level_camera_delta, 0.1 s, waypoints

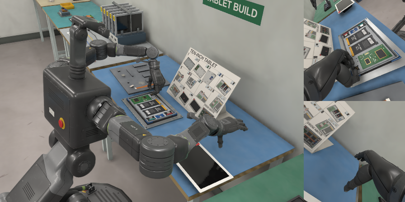R 332 773 923, 37 91 20, 72 -42 55, 96, tips 15 -12 123, 21 106 124, 4 106 125, -13 107 122, -28 104 102. L 7 845 1387, -22 97 6, -50 -16 85, 8, tips 18 -31 106, 18 -63 108, 6 -43 74, -10 -39 65, -21 -40 59. Base. Camera 878, 0 55 84, 100 -1 0

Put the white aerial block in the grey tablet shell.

R500500500t500500500 L500492500500500500501t500500500i500500500m500500499r500500500l500500500
